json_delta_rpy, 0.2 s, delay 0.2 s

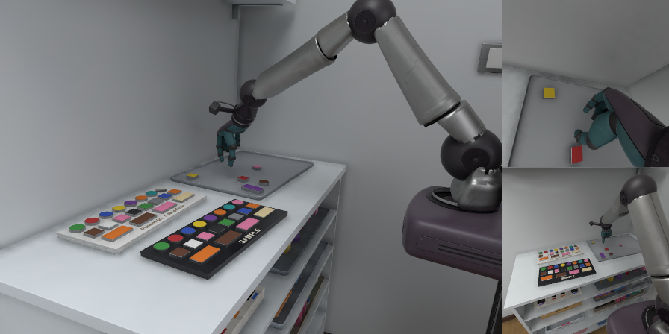R 694 -19 61, 0 0 -100, 89 -45 0, 24, tips 15 20 124, 15 74 125, 6 43 74, -10 41 66, -21 40 59. Base. Camera 36 931 362, 50 -83 -27, -85 -53 5

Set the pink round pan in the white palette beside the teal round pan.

{"arm": {"position": {"x": -6.5, "y": -41.9, "z": -8.1}, "rotation": {"roll": 0.2, "pitch": -0.4, "yaw": 2.1}}}
